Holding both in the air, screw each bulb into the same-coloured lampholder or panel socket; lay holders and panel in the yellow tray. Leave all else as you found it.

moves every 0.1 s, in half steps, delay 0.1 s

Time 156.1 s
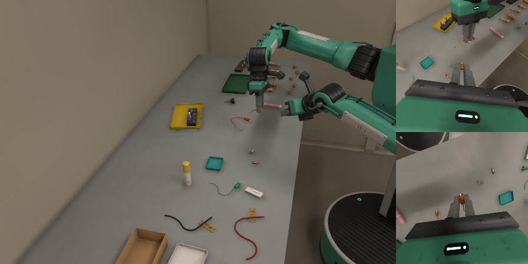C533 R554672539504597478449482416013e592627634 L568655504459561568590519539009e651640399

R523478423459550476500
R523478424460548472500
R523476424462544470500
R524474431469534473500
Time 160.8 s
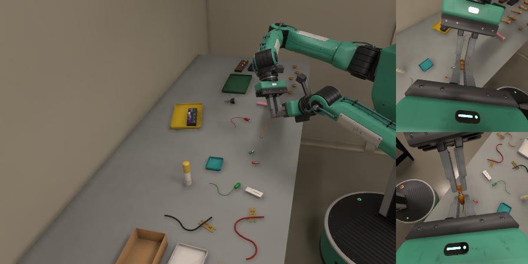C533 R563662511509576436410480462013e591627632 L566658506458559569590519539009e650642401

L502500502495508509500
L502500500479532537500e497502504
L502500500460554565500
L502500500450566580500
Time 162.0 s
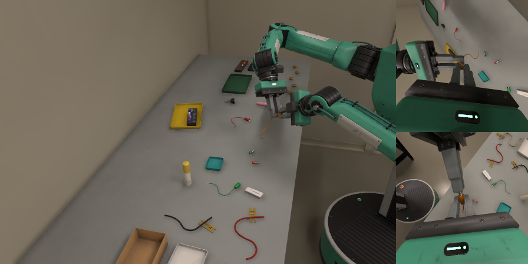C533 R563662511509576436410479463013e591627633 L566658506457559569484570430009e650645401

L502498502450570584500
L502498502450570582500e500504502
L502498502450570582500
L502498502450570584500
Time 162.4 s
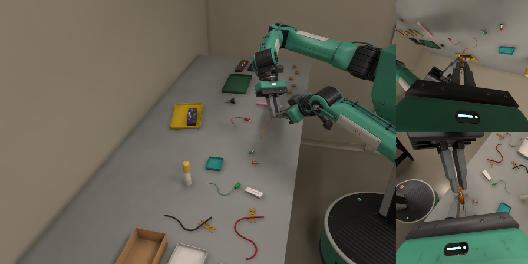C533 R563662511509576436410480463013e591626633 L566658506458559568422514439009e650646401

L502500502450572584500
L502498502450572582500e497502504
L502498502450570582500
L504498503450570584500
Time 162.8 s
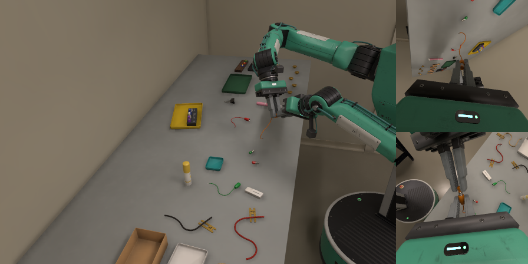C533 R563662511509576436410480462013e591626633 L566658506458559569414449492009e649647402

L504498503450570584500e497502504
L502498502450572584500
L502498502450572584500
L502498502450570584500
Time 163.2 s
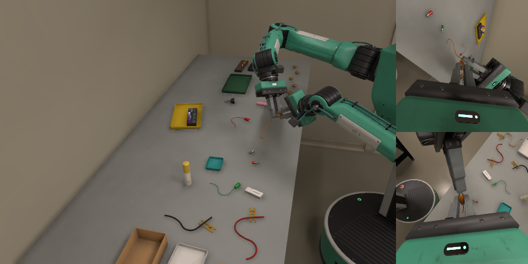C533 R563662511509576436410480462013e591627633 L566658506458559569467419549009e649647402

L504498503450570584500e497500504
L504498503450570582500
L504498503452566578500
L502500502471544550500
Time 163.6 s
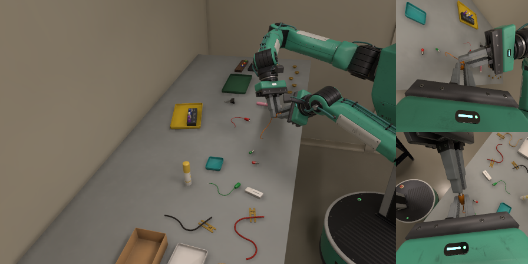C533 R563662511509576436410480462013e591626632 L566658506457559568534440573009e649647402

hold
hold
L504498501500500502500
hold
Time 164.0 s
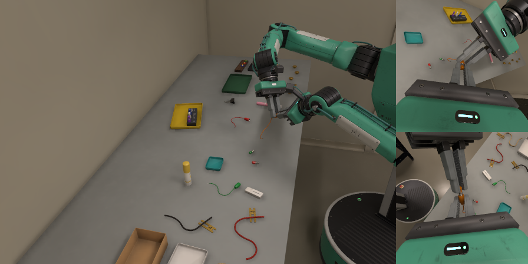C533 R563662511509576436410480462013e591626632 L566658507458559569566468568009e649648402

L502498500500500500500
hold
L502500502500500500510
L504500503502498498500
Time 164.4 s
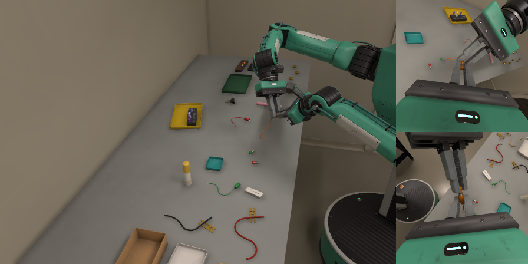C533 R563662511509576436410480462013e591626632 L566658506458559569566468568009e649648402

L504498501507492491500
L502496498523468463500e500498500
L502498498540444435500
L502498498550432420500
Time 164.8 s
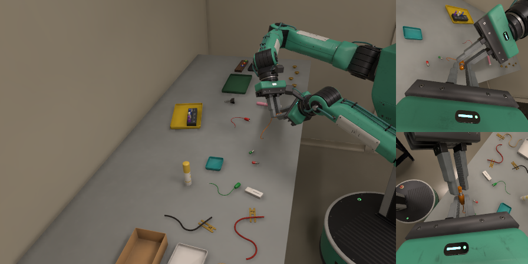C533 R563662511509576436410480462013e591626632 L566658507458559569555456571019e649648402

L504498501552428417500e500500500
L502496498552428417500
L502496498550430418500
L504498501550428416500e500496500
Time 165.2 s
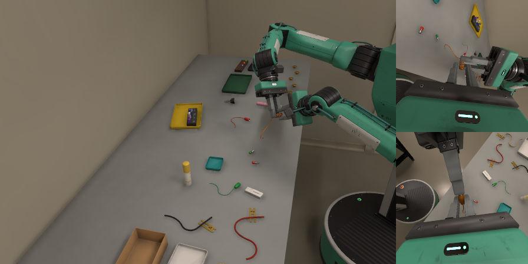C533 R563662511509576436410480462013e591626633 L566658507457559569481420557019e649647402

L504498501550428416500
L502498500552430417500e500498500
L502498498552430419500
L502498498550428418500
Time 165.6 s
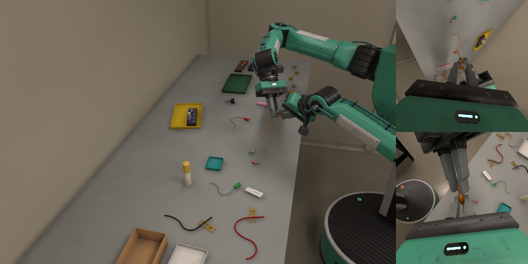C533 R563662511509576436410480462013e591626633 L566658507458559569419441501019e649647402

L504498501550428416500e498494502
L504498501552428417500
L504498499552430417500
L504498499552430417500
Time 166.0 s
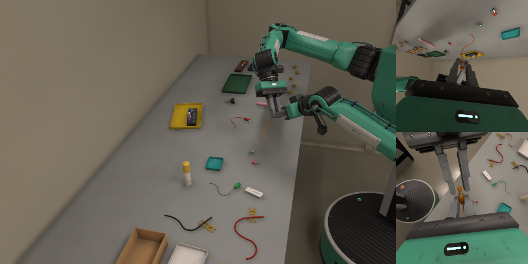C533 R563662511509576436410480462013e591627632 L566658507457559568417504444019e649646402

L502498500552430419500e500496500
L502498500550428418500
L504498499552428417500
L504498501552428417500e500498500
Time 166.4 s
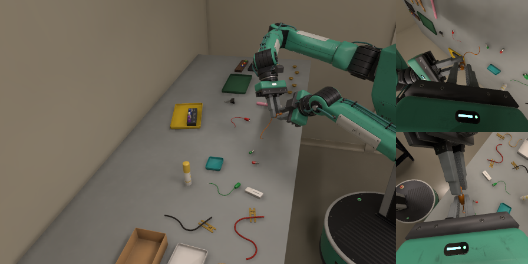C533 R563662511509576436410480462013e591626632 L566658507457559568475565428019e649645401

L502498498552428417500
L502496500552430417500
L504498501552430417500e500498500
L504498501552428417500
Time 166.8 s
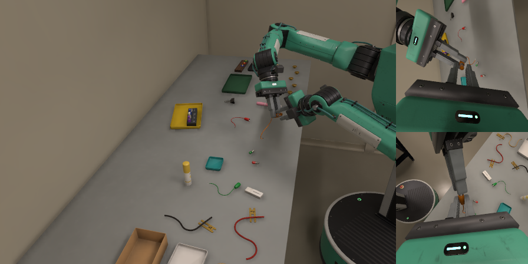C533 R563662511509576436410480462013e591627632 L566658507457559568543580458019e650645401

L502498498552428417500
L502498498552428419500e500496500
L504498499547434424500
L504496501529458450500
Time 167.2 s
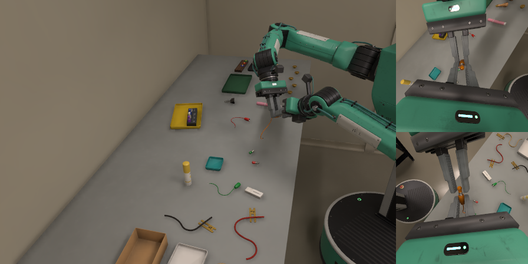C533 R563662511509576436410480462013e591626633 L566658507458559569589542519019e650643401

hold
L502496500502498498500
hold
L504498499500500500488
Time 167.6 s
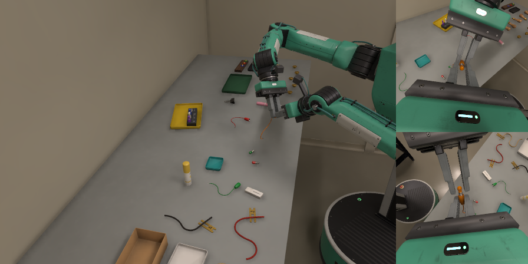C533 R563662511509576436410480462013e591626633 L566658507458559569588509546019e650643401

L504498499498502502500
L502498500495508509500
L502498500479532537500
L502498500460556567497e500502500
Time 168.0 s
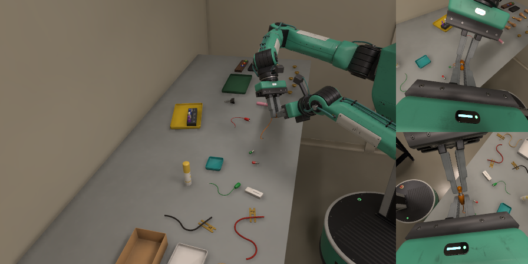C533 R563662511509576436410479462013e591626633 L566658507458559569589512544010e650643401

L502498498450568582500
L504498499448570583500
L502498500450570584500
L502498500450572584500e500508502
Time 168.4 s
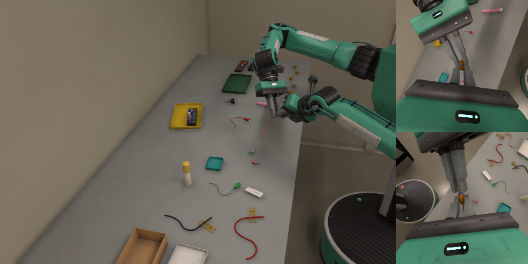C533 R563662511509576436410479462013e591627632 L566658507458559569576564492010e650644401

L502498500450572584500
L502498500447572585500
L502498500450570584500
L502498500450570584500e497504504
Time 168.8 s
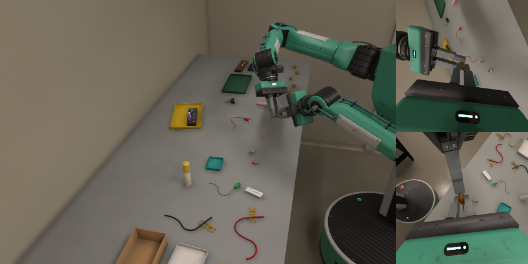C533 R563662511509576436410479463013e591626633 L566658507458559569520580444010e649645402

L502498500448570583500
L502498500448572583500
L502496500450572584500e497502504
L502498500450572584500
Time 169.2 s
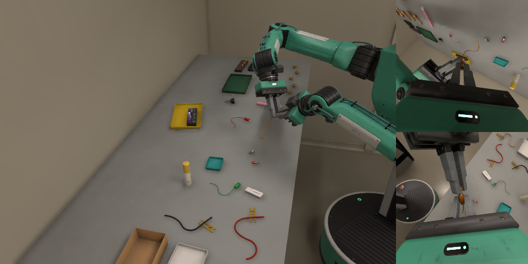C533 R563662511509576436410480463013e591627633 L566658507458559568437535431010e649646402

L504498501449572586500
L504498501449572586500
L502498500450570584500e497502504
L502498500448570583500
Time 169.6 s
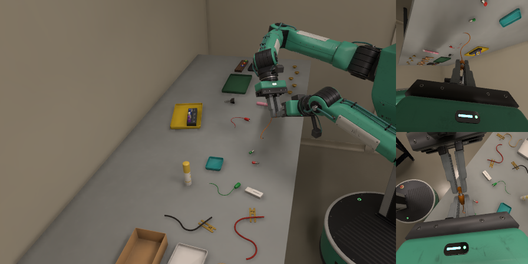C533 R563662511509576436410480462013e591627633 L566658507458559569409475466010e649647402

L502496500448570583500
L504498501450572584500e500506502
L504498501450572584500
L504498501450570584500
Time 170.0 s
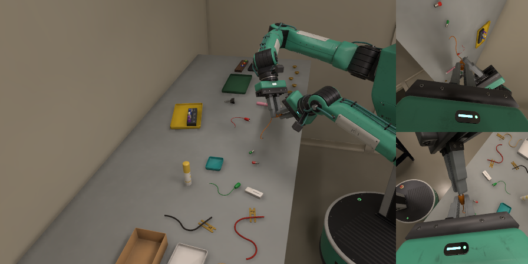C533 R563662511509576436410479462013e591626633 L566658507458559569448422536010e649647402

L504498501449572586500e500502500
L502498500450572584500
L502498500450572584500
L504498501452566578500
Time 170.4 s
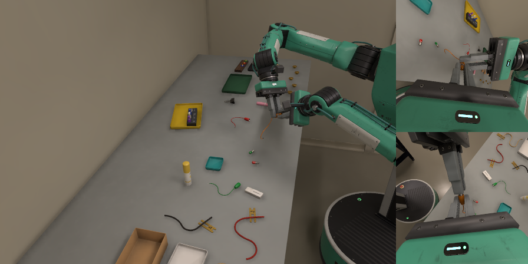C533 R563662511509576436410480462013e591627633 L566658507458559569524434572010e649647402

L504498501471542550500
L504498501489516521500
L502498500497504504500
hold
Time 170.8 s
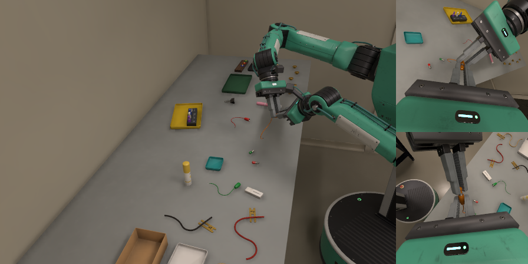C533 R563662511509576436410480462013e591626632 L566658507457559569566468568010e649648402

hold
L504498499502498498510
L504498499507492491500
L504498501523468463500e500498500
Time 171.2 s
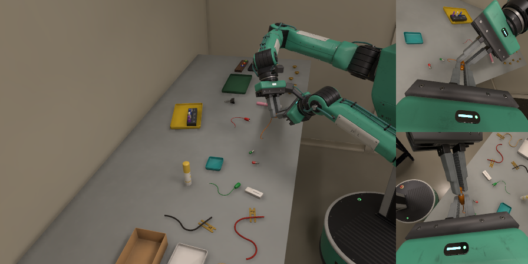C533 R563662511509576436410480462013e591626633 L566658507457559569566468568010e649648402

L504498501542444433500
L504498501550432420500e498494502
L502498500550430418500
L502496498550428416500
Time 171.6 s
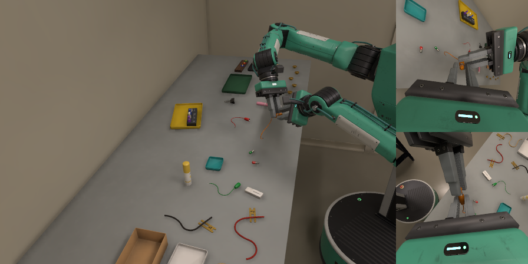C533 R563662511509576436410480462013e591627632 L566658507458559569521432571020e649647402

L502498498552428417500
L504498499552428417500e500500500
L504498499550430418500
L502498500550430418500
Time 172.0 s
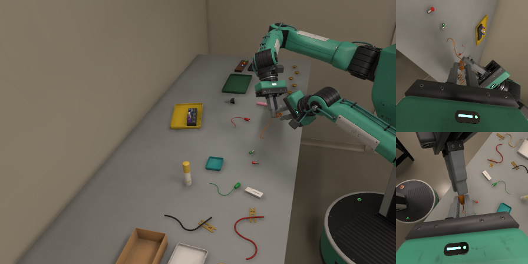C533 R563662511509576436410480462013e591627632 L566658507458559569445423532020e649647402

L502498500552428417500e500498500
L502498500552428417500
L504498499550430416500
L504498499552430417500e498496502
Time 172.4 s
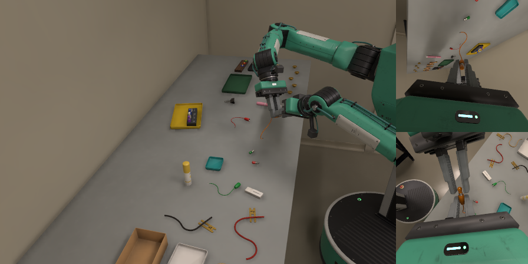C533 R563662511509576436410480462013e591626632 L566658507457559569410469470020e649646402

L502498498552428419500
L502498498550428418500
L504498501552430417500
L504496501552430417500
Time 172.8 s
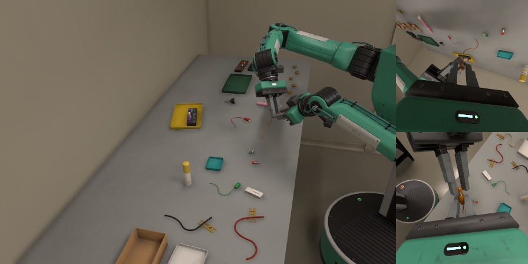C533 R563662511509576436410480462013e591627632 L566658507457559568440538430020e649645402

L504498501552430417500e500496500
L502498500550428416500
L502498498550428416500
L504498499552428417500
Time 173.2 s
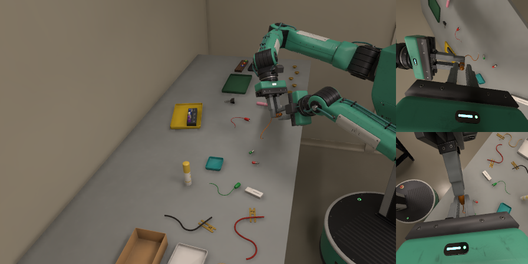C533 R563662511509576436410480462013e591626632 L566658507458559569514579441020e649645402

L504498499552430419500e500500500
L504498501552430419500
L502498500550428418500e498492502
L502498500552428417500
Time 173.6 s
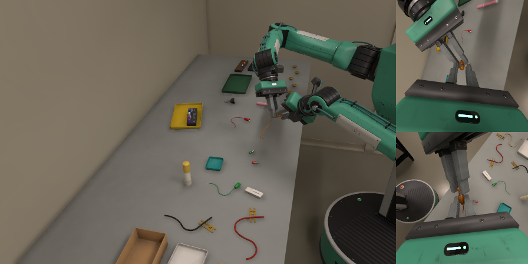C533 R563662511509576436410480462013e591626632 L566658507458559569578562495020e649644401

L502496500547434424500e500494500
L504498499531458452500
L504498499
L504500499503498496500
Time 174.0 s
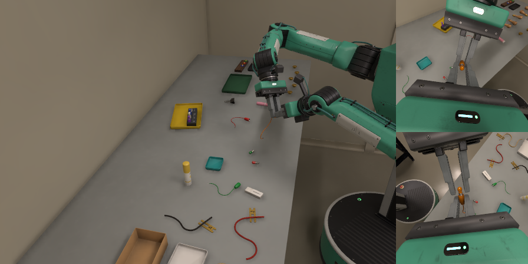C533 R563662511509576436410480462013e591626632 L566658507457559569589514543020e649643401

L502496500
hold
L504498501500500502487
L504498499497502504500
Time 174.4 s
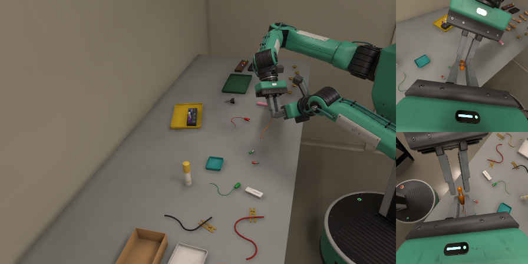C533 R563662511509576436410480462013e591626633 L566658507458559569588509546020e649643401

L502498498493508509500
L502498500477532537500
L502498500460556567500e497506504
L504498501452568582496
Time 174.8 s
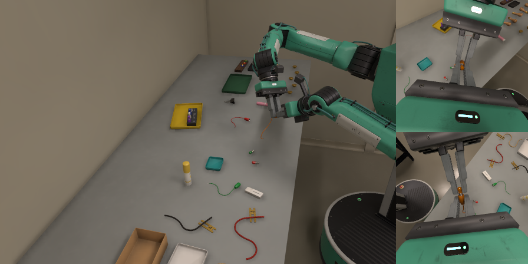C533 R563662511509576436410479462013e591626633 L566658507458559569590523536009e649643402

L504498499450570584500
L502498498448572583500e497502504
L502498500448572583500
L502498500450570584500
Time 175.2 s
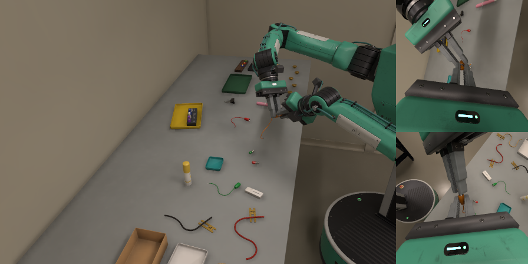C533 R563662511509576436410479462013e591627632 L566658507457559569570570484009e649644402

L502498500450570584500
L502496498450572584500e500506502
L502496500450570584500
L504498501450570584500
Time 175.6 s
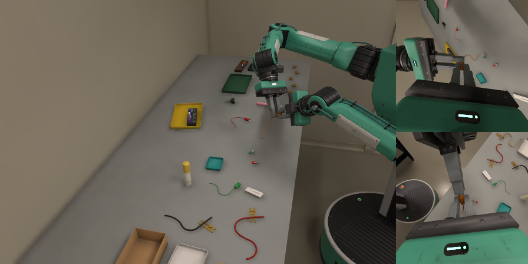C533 R563662511509576436410480463013e591626632 L566659507458559569500576435009e649646402

L504498501448572583500
L502498500448572583500e497500504
L502498500450572584500
L504498501449572586500
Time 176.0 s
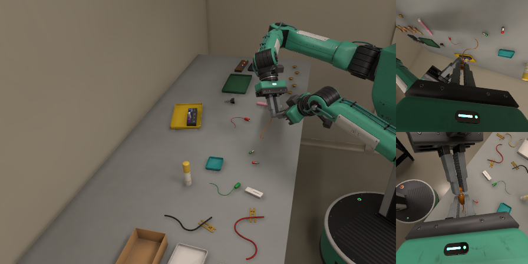C533 R563662511509576436410480463013e591626633 L566659507458559569424519437009e649646402

L504496501450570584500e497504504
L504496501450570584500
L502496500448572583500
L502498500448572583500e497500504
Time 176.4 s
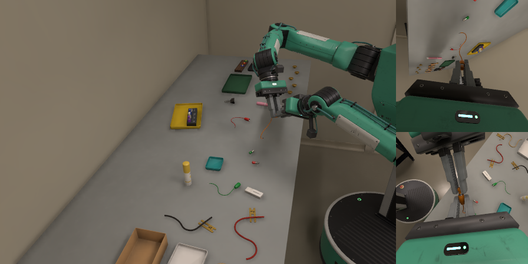C533 R563662511509576436410479462013e591627633 L566659507457559569411459480009e649647402

L502498500450570584500
L504498501449572586500
L504498501450572584500e500506502
L504498501450572584500
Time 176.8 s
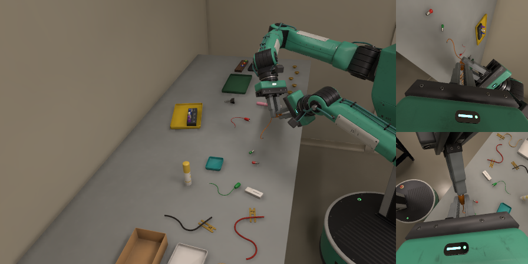C533 R563662511509576436410479462013e591627633 L566659507457559568465419548009e649647403

L504498501450570584500
L504498501450572584500e500500500
L502498500452566578500
L502498500471544550500
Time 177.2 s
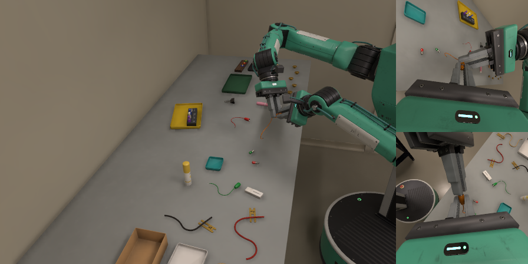C533 R563662511510576436410480462013e591626633 L566659507457559568542446573009e649647402

L504498499489516519500
hold
L504498501500500500500
L504498501500500500510
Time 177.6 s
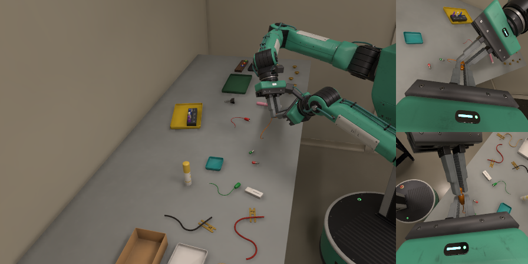C533 R563662511509576436410480462013e591626632 L566659507457559569566468568009e649647402

L502498500502498498500
L502498498505492491500
L502498498523468463500
L504496499542444435500
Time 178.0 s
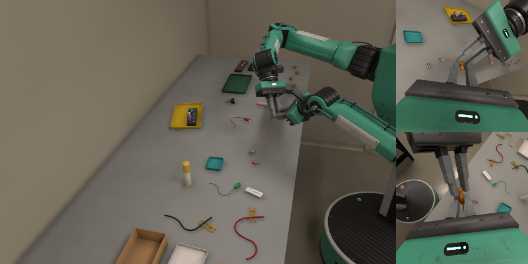C533 R563662511509576436410480462013e591626632 L566659507457559569564467569019e649647403

L504498501550432420500e500498500
L502498500550430418500
L502498498552428417500
L504498499552428417500e500502500
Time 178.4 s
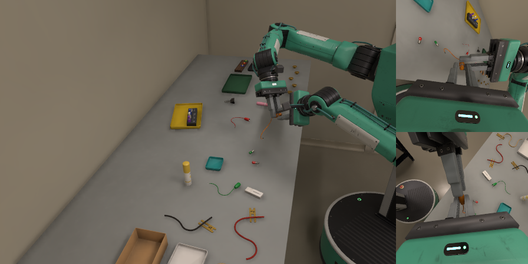C533 R563662511509576436410480462013e591626632 L566659507457559569511428568019e649647402

L502498498552428417500
L502496500550430416500
L504498501552430417500e500496500
L504498501552428417500
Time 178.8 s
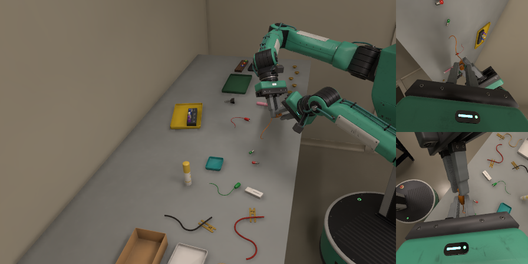C533 R563662511509576436410480462013e591627632 L566659507458559569430430517019e649647403

L504498499550428416500
L502498498550430416500
L502498500552430417500e500500500
L502498500552428417500
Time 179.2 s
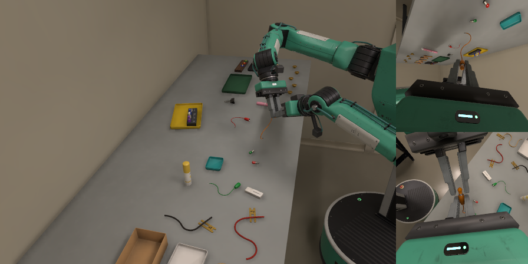C533 R563662511509576436410480462013e591626632 L566659507458559569410478463019e649647402

L504496499550428416500
L504496499550430418500
L504498501552430419500e500500500
L502500500552428417500
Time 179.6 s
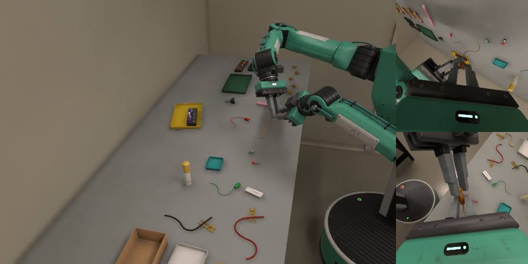C533 R563662511509576436410480462013e591627632 L566658507458559569456553427019e649646402

L502498498550428416500
L504498499550430418500e500498500
L504498499552430419500
L502498498552428417500
